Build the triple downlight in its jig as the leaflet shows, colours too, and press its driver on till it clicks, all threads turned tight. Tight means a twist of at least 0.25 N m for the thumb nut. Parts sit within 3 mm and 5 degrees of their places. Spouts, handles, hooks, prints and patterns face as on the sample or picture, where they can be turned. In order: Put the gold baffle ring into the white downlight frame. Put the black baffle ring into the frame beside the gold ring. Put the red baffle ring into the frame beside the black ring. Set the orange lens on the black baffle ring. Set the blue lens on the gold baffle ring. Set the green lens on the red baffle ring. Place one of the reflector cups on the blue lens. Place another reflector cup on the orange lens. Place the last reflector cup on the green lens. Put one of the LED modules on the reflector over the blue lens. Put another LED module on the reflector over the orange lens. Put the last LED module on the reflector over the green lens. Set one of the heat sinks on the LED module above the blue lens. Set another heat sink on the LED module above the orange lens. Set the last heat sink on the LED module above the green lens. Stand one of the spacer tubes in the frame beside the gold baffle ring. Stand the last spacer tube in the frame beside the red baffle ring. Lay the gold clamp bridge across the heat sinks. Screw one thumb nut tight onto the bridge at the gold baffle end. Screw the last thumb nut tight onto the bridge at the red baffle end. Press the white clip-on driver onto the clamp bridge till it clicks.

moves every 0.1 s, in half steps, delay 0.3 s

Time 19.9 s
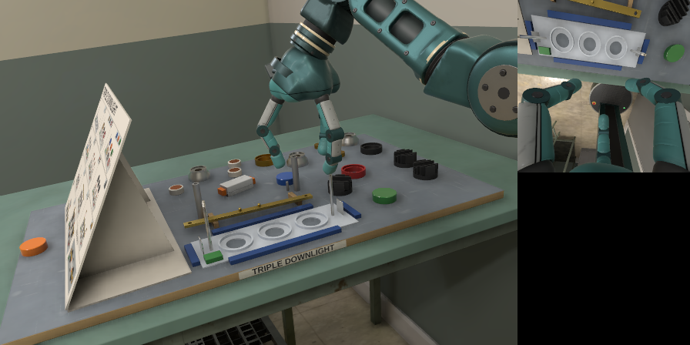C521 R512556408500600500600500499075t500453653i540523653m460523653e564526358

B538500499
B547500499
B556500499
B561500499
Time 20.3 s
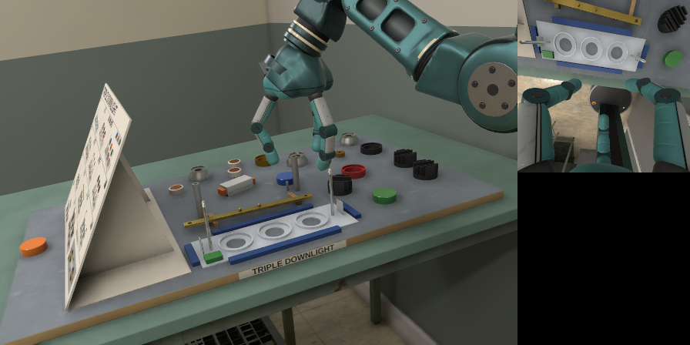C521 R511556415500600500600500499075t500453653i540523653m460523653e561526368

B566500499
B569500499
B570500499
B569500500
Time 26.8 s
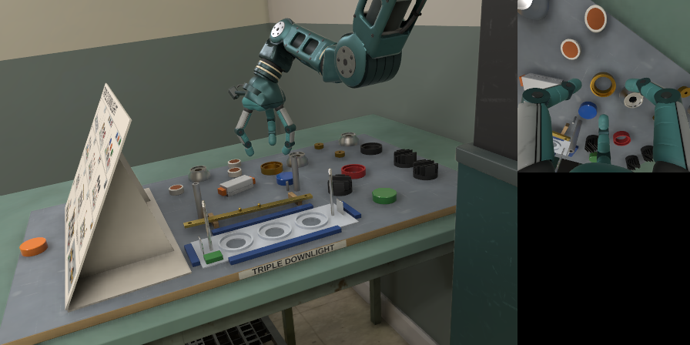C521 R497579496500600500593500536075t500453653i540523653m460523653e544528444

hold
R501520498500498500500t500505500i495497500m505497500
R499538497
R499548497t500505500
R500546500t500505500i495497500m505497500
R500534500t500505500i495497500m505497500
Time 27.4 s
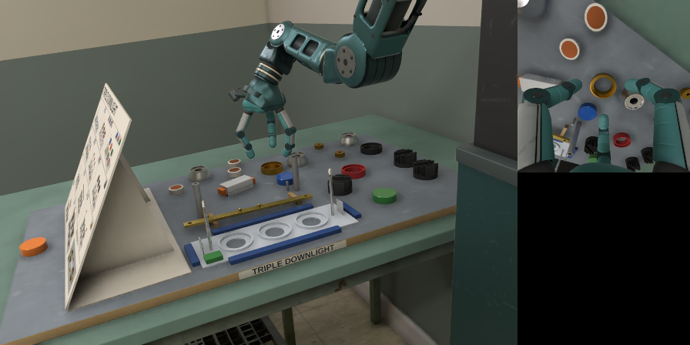C521 R497583496500600500593500536069t500457653i537521653m463521653e544528444

R500520500500500500500t500505500i495497500m505497500
Rt500505500i495497500m505497500
R500502500t500505500i495497500m505497500
Rt500505500i495497500m505497500
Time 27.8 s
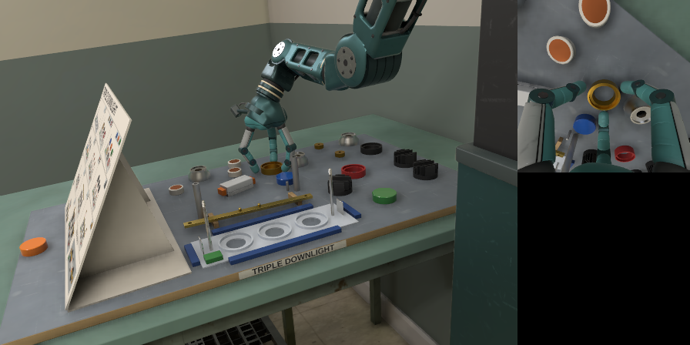C521 R497590496500600500593500536057t500462653i531518653m469518653e543528444

Rt500505500i499499500m501499500
Rt500502500i497498499m503498499
Rt500506498i491495497m509495497
Rt500509496i485492494m515492494
Rt500511496i484491494m516491494
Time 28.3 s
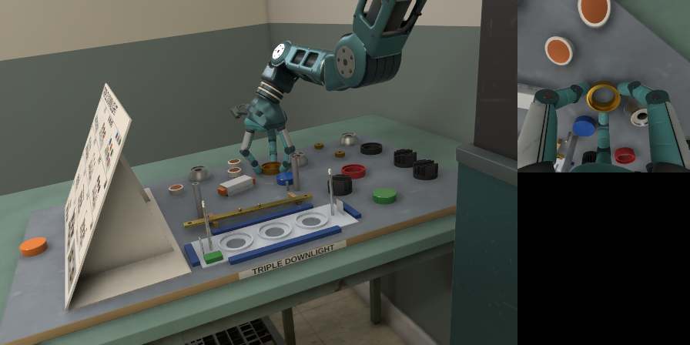C521 R497590496500600500593500537049t500467653i528516653m472516653e543528444

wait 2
R500496500
R500482500e500482500
R500464500e500464500
R500456500e499454502
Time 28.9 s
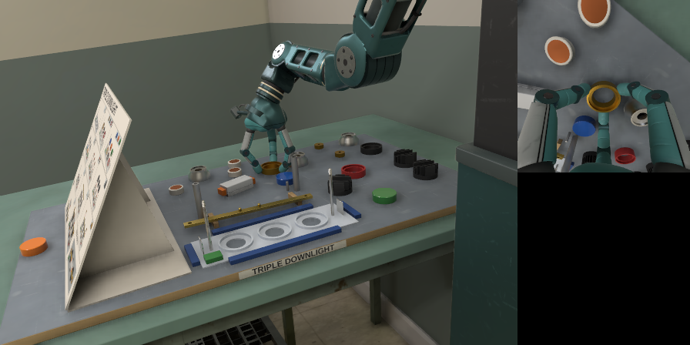C521 R497590496500600500593500537046t500468652i527516653m473516653e543528444

R501460498e500456500
R501470498e500466500
Re500484500
hold
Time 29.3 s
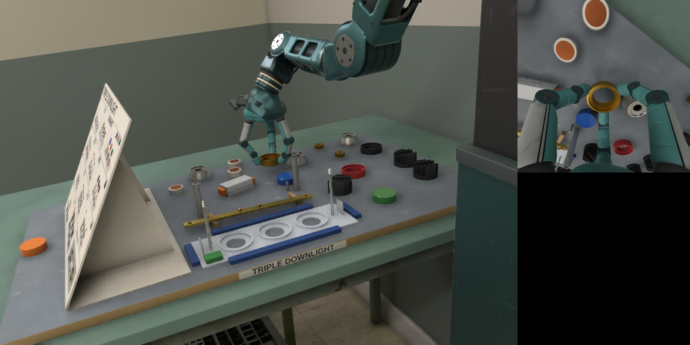C521 R497583496500600500593500537046t500468652i527516653m473516653e543520444

hold
R499498502
hold
R500498500500498500500
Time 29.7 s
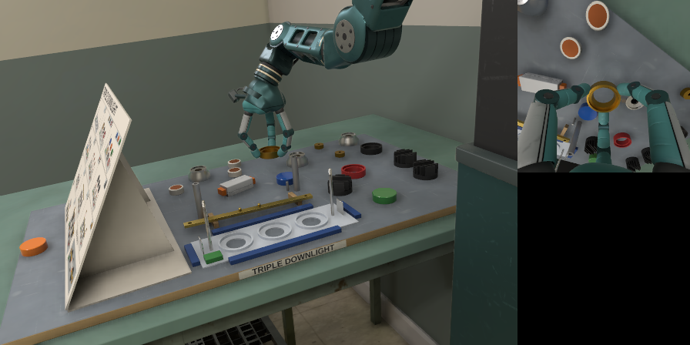C521 R497580496500600500593500537046t500468652i527516653m473516653e543518444

R500496500500492500500
R499490491500486500500
R493476468500484500500
R487466438500484500500
R483468411500482500500
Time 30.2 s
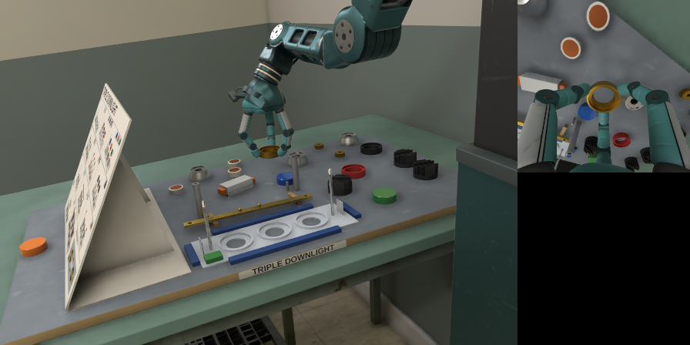C521 R497580496500600500592500540046t500468652i527516653m473516653e543517444

R479478394498478499500
R477484387498474499500
R476488389498472499500i484492494m516492494
R476494389498470499500i484492494m516492494
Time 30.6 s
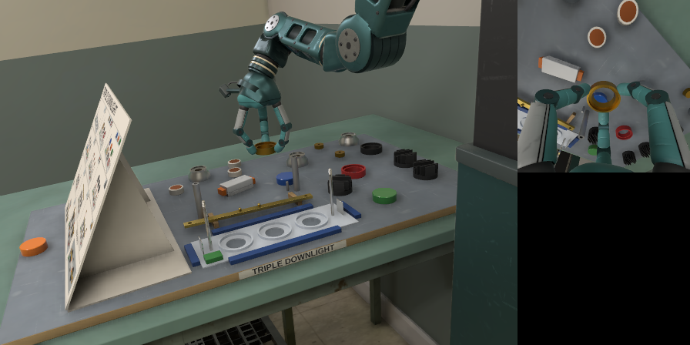C521 R494574482500600500586500551046t500468652i527516653m473516653e544523433

R476496389500468500500i484493494m516492494
R477496387500466500500i484493494m516492494
R477496387497466501500i484493494m516492494
R477498387497464501500i484493494m516492494
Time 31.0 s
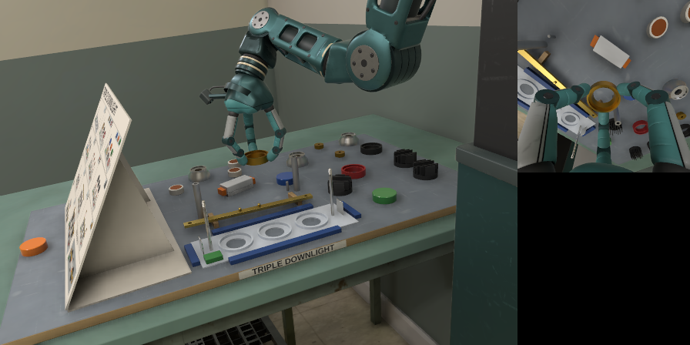C521 R489572458501600500573499568046t500468652i527516652m473516653e546527421

R476502389498464499500i484493494m516492494
R478512392498464499500i484493494m516493494
R481524401498468499500i484493494m516493494
R486544427497476501500i484493494m516493494
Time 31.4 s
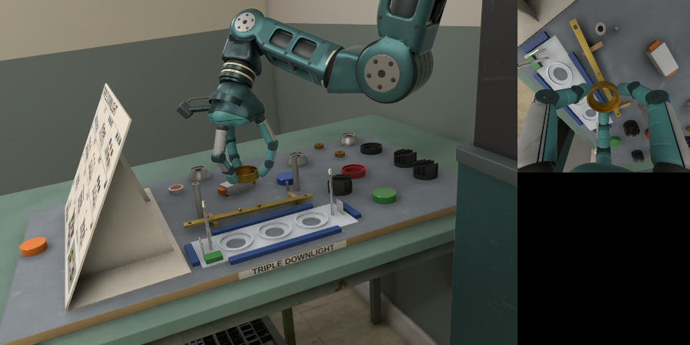C521 R485571435500600500553499585046t500468652i527516652m473516653e547528413

R490552456499486502500i484493494m516493494
R494548481499492502500i484493494m516493494
R498536495i484493494m516493494
R500522500498498499500i484493494m516493494
